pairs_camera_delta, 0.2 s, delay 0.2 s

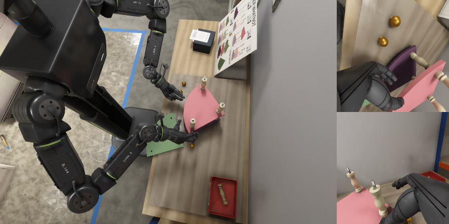R 87 71 759, 57 -32 76, 74 61 -29, 81, tips 12 -10 103, 19 86 105, 5 90 105, -8 34 55, -18 33 50. L 68 -83 889, 78 51 -36, -19 -36 -92, 35, tips 12 -15 104, 20 -63 106, 5 -63 105, -8 -34 55, -18 -33 50. Base. Camera 941, -8 -34 -94

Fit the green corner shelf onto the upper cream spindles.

R: position x=-57 y=+17 z=+32 rotation rx=-35.4 ry=-4.8 rz=-15.0 grip=-29 thumb thumb_x=+0 thumb_y=+20 thumb_z=+1 index index_x=+0 index_y=-12 index_z=+0 middle middle_x=+0 middle_y=-20 middle_z=+0 little little_x=+0 little_y=+0 little_z=+0 | L: position x=+0 y=-9 z=+16 rotation rx=-23.7 ry=-25.9 rz=-11.1 grip=+7 thumb thumb_x=+0 thumb_y=+4 thumb_z=+0 index index_x=+0 index_y=-3 index_z=-1 middle middle_x=+0 middle_y=-4 middle_z=+0 ring ring_x=+0 ring_y=+0 ring_z=+0 little little_x=+0 little_y=+0 little_z=-1 | base forward=+0 left=+0 turn_left=+0.0
